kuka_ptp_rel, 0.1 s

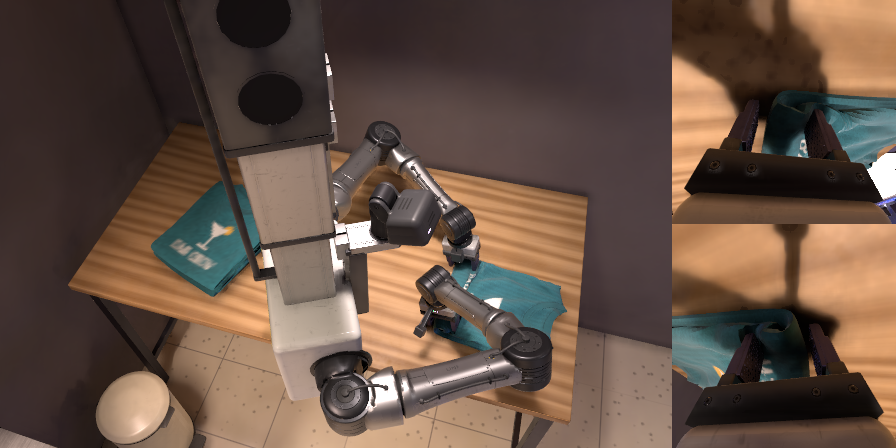R joints 93 1 -113 116 76 -78 61, 340 53 21, 18 -11 -98, -82 54 -21, 58. L joints 76 56 -94 122 68 -71 -55, 450 225 22, 17 -11 -98, 82 -54 21, 58. Torso joints 331. Base. Camera 19 -656 1450, 5 61 -79, 98 -16 -6

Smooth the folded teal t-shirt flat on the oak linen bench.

R: PTP_REL {A1 0.05, A2 -0.14, A3 0.05, A4 -0.12, A5 0.26, A6 -0.25, A7 0.16}
R: GRIP(49.2)
L: PTP_REL {A1 0.01, A2 0.08, A3 0.02, A4 0.18, A5 -0.26, A6 0.01, A7 0.14}
L: GRIP(49.0)
